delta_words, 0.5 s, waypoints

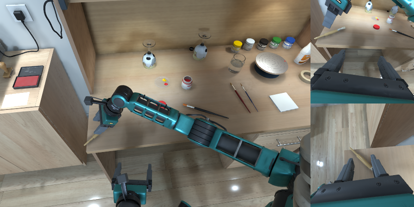R -215 696 392, -56 83 -7, -22 -7 97, 49. L -56 685 216, 3 50 87, 100 0 -4, 94. Camera 771, 2 81 59, 100 -2 0

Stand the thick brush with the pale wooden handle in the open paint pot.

R down 10 L down 11
